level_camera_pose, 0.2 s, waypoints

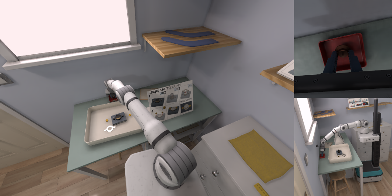R -347 797 736, -11 98 19, 97 6 24, 26. Base. Head -14 48. Camera 828, 0 74 67, 100 0 0
R413699434489598519597506524026 B500500500 E500500

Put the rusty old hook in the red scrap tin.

R413700434489598519597506524036
